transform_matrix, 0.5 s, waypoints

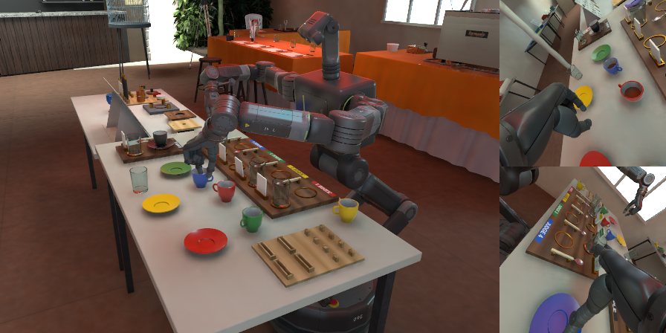R 330 -408 87, 3 5 -100, 21 98 5, 96, tips 15 -37 106, 21 130 107, 4 130 108, -13 131 104, -31 125 83. L 619 181 154, 0 0 -100, -36 93 0, 8, tips 15 -30 125, 15 -63 126, 6 -44 74, -10 -40 66, -22 -39 60. Base. Camera 976 1143 622, -42 -81 -40, -89 46 1
right matrix: -0.978 0.208 0.030 0.330 0.209 0.977 0.048 -0.408 -0.020 0.054 -0.998 0.087; gripper: 0.096; thumb: 0.015 -0.037 0.106; index: 0.021 0.130 0.107; middle: 0.004 0.130 0.108; ring: -0.013 0.131 0.104; little: -0.031 0.125 0.083
left matrix: -0.933 -0.359 0.003 0.619 -0.359 0.933 -0.003 0.181 -0.001 -0.004 -1.000 0.154; gripper: 0.008; thumb: 0.015 -0.030 0.125; index: 0.015 -0.063 0.126; middle: 0.006 -0.044 0.074; ring: -0.010 -0.040 0.066; little: -0.022 -0.039 0.060
base: 0.000 0.000 0.000

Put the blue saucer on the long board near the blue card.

right matrix: -0.967 0.255 0.029 0.326 0.256 0.966 0.039 -0.483 -0.018 0.045 -0.999 0.046; thumb: 0.016 -0.036 0.107; middle: 0.004 0.131 0.108; little: -0.030 0.125 0.083
left matrix: -0.933 -0.359 0.003 0.619 -0.359 0.933 -0.005 0.181 -0.001 -0.006 -1.000 0.155; index: 0.015 -0.064 0.126; middle: 0.006 -0.044 0.073; little: -0.021 -0.039 0.060
